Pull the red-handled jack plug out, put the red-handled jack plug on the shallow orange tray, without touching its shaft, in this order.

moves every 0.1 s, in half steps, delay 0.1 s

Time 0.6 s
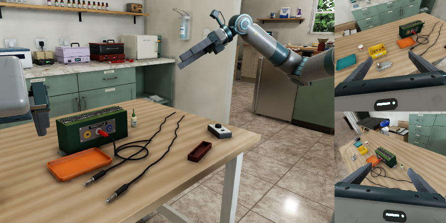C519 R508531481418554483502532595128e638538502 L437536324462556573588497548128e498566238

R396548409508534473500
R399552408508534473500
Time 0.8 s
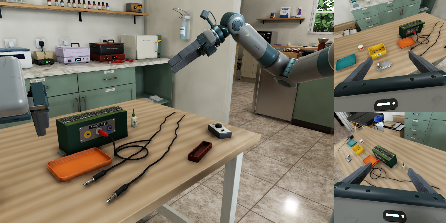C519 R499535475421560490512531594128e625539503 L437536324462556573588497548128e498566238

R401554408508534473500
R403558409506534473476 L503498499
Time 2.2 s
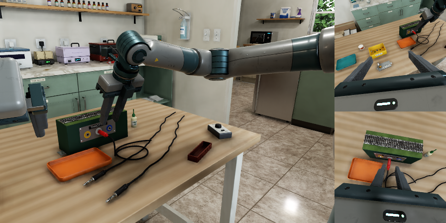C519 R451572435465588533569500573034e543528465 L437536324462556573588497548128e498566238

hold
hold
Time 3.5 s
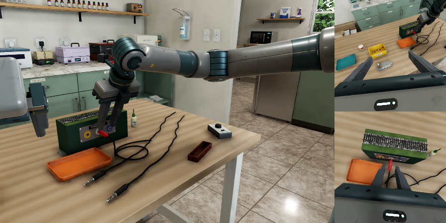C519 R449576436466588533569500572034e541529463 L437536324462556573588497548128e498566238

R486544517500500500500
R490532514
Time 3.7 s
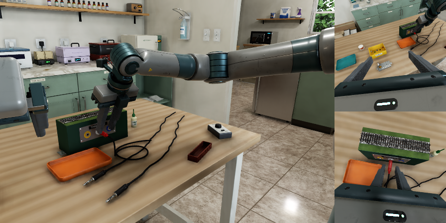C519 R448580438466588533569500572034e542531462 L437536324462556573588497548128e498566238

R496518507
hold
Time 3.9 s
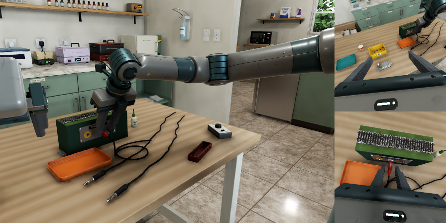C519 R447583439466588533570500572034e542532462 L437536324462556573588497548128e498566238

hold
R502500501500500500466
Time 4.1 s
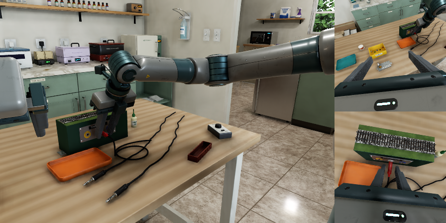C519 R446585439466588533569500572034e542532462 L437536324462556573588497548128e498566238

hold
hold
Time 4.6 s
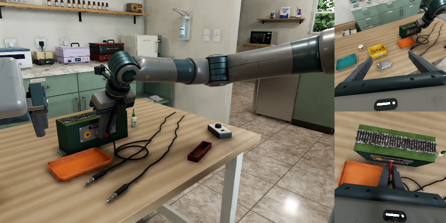C519 R446585439466588533569500572012e542532461 L437536324462556573588497548128e498566238

R507498498
R513498493
R521498486
R533498475
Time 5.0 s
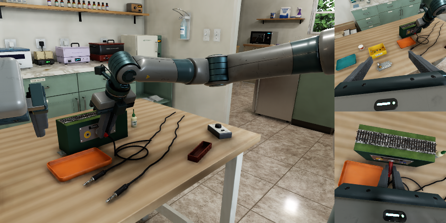C519 R446585439466588533569500572012e542533462 L437536324462556573588497548128e498566238

R545498462
R554498454
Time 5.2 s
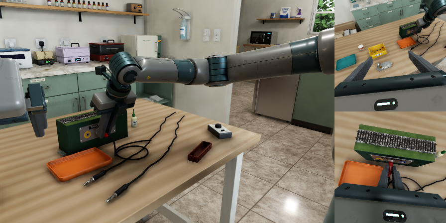C519 R446585438465588533569501572012e542533462 L437536324462556573588497548128e498566238

R554498454
R542500465
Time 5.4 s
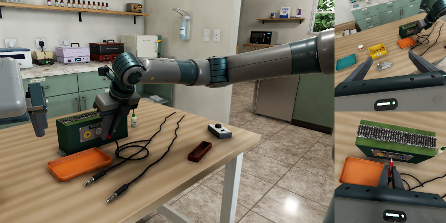C519 R450585435465588533569500572012e543534462 L437536324462556573588497548128e498566238

R525500479
hold
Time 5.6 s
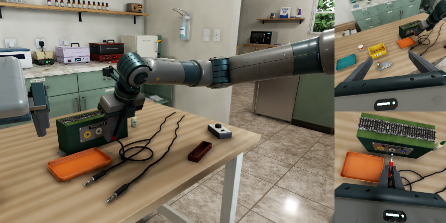C519 R454585432466588533569500572012e543535462 L438536324462556573588497548128e498566238

hold
hold
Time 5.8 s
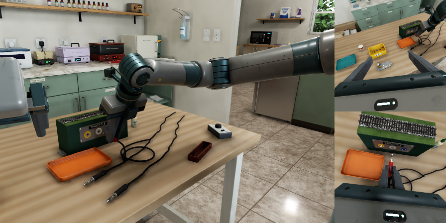C519 R455585430466588533569500572012e543535462 L437536324462556573588497548128e498566238

hold
hold
R493484489500496500500
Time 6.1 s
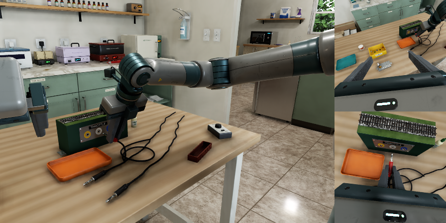C519 R456585430466588533569500572012e543535462 L437536324462556573588497548128e498566238

R483472480499488497500
R468468463495476494500
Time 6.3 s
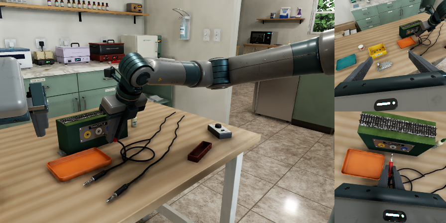C519 R455584430466588533569500572012e543535462 L437536324462556573588497548128e498566238

R459476450495464490500
R453498442493454489500
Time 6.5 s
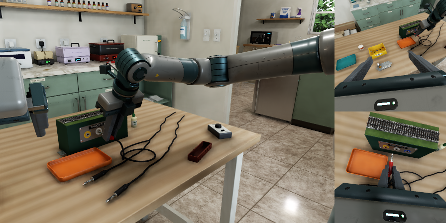C519 R452582427466589530564499577012e542533461 L437536324462556573588497548128e498566238

R453520442493450489500
R461536450493452489500
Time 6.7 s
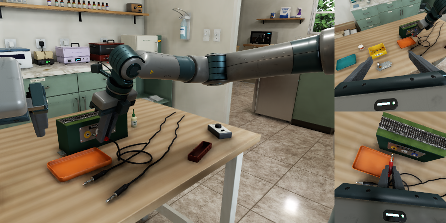C519 R448582422466591524555499584012e539531459 L437536324462556573588497548128e498566238

R472544462492458491500
R482548471494472494500
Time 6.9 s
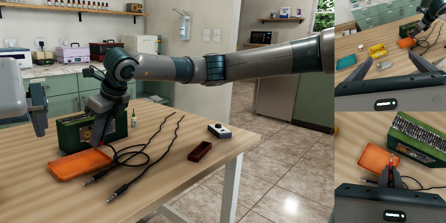C519 R445585418466592518543499590012e538531456 L437536324462556573588497548128e498566238

R489546482
R495534490
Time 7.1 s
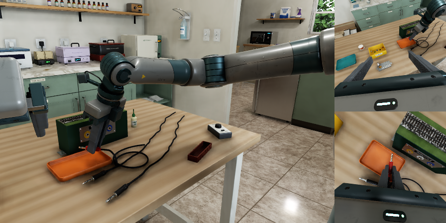C519 R444589416466593513536500593012e537532455 L437536324462556573588497548128e498566238

R499520496
hold
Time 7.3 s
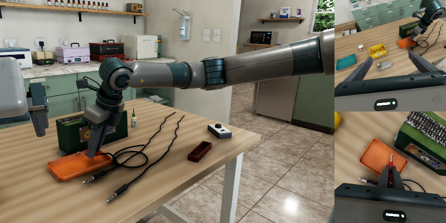C519 R443592416467593513535500594012e537534454 L437536324462556573588497548128e498566238

hold
hold
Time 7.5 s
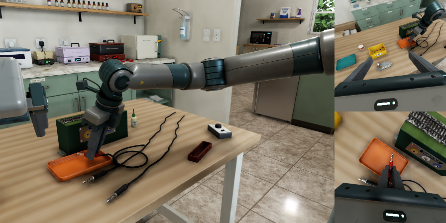C519 R443592416467593512535500594012e537534453 L437536324462556573588497548128e498566238

hold
R502500501
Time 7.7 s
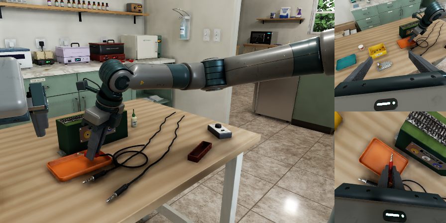C519 R443592415466593512535500594012e537535453 L437536324462556573588497548128e498566238

R502504501
R502510501
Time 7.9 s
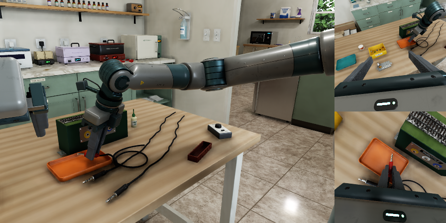C519 R443592416466593512535500594012e537535453 L437536324462556573588497548128e498566238

R502514501
R504514499
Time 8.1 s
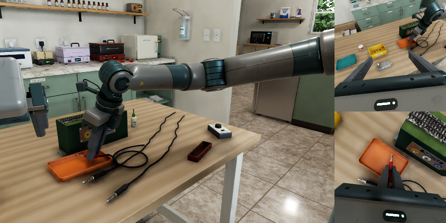C519 R443593416467593512535500594012e537535453 L437536324462556573588497548128e498566238

R504514499
R504514499
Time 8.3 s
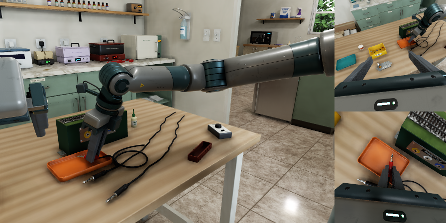C519 R443595415467593512535500594012e537536453 L437536324462556573588497548128e498566238

R502516501
R502516501
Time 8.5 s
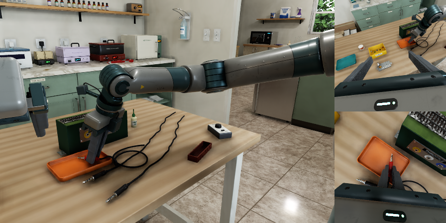C519 R443595415466593513535500594012e537536453 L437536324462556573588497548128e498566238

R504496501
hold
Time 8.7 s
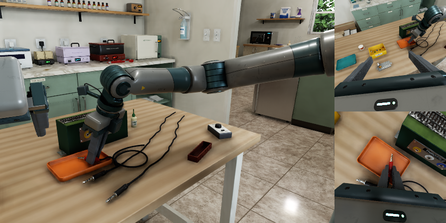C519 R443596415465593513535500594012e538537453 L437536324462556573588497548128e498566238

hold
hold
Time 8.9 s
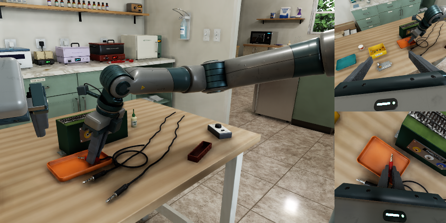C519 R443596416466593512535500594012e538536453 L437536324462556573588497548128e498566238

hold
hold
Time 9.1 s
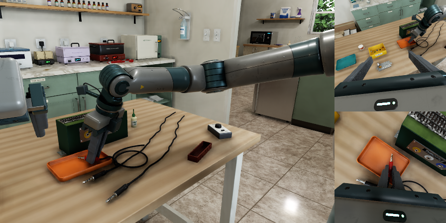C519 R443595416467593512535500594012e537536453 L437536324462556573588497548128e498566238

R502498501500498500518
R502498501
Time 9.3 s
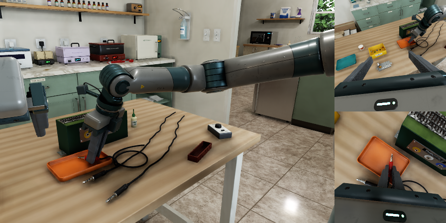C519 R443595415467593512535500594015e537536453 L437536324462556573588497548128e498566238

R502496501
hold
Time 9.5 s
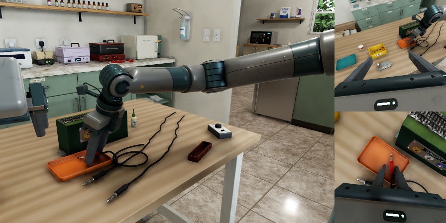C519 R443595416467593512534500594030e537536453 L437536324462556573588497548128e498566238

R504486499
R509470499
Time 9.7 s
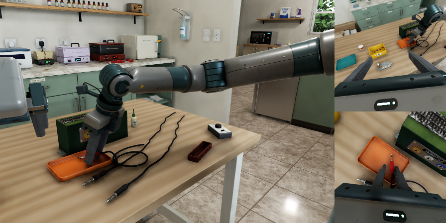C519 R443595415467593512534500594030e537536453 L437536324462556573588497548128e498566238

R514440496501500503500
R521406494502500507500
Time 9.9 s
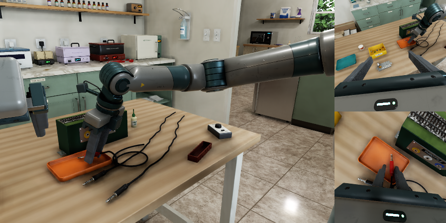C519 R443593415467593512534500594030e537535453 L437536324462556573588497548128e498566238

R525380493503502509525
R530368492505500512500
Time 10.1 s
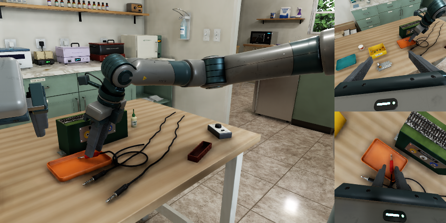C519 R445586415465593513534500594030e537533455 L437536324462556573588497548128e498566238

R527380494505500512538
R521404492503500509500
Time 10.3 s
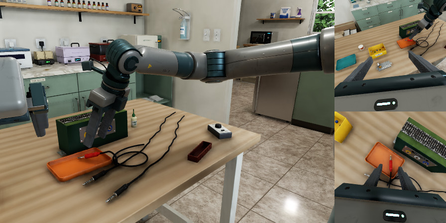C519 R447576414462591514534500594070e538529457 L437536324462556573588497548128e498566238

R514434496
R509464499
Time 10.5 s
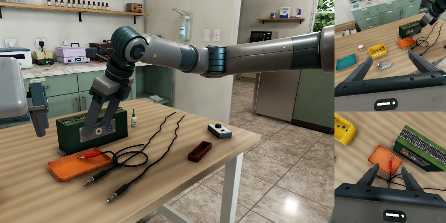C519 R448569413459590515534500594079e538525459 L437536324462556573588497548128e498566238

hold
hold
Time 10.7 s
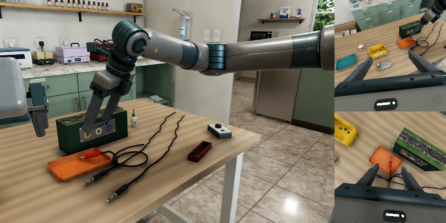C519 R448566413459590515534500594079e538523460 L437536324462556573588497548128e498566238

R504496501
hold
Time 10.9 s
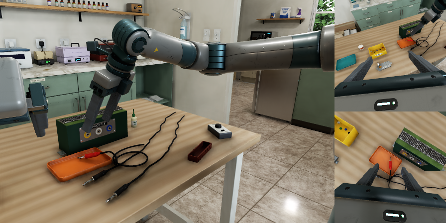C519 R449566413459590515534500594079e538522460 L437536324462556573588497548128e498566238

hold
hold
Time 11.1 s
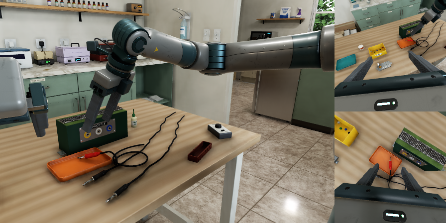C519 R449566413459590515534500594079e538522460 L437536324462556573588497548128e498566238

hold
hold
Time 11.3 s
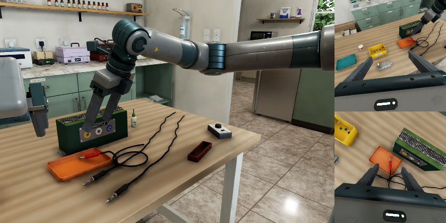C519 R449566413459590515534500594079e538522460 L437536324462556573588497548128e498566238

hold
hold
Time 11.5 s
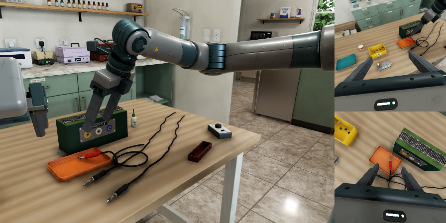C519 R449566413459590515534500594079e538522460 L437536324462556573588497548128e498566238

done
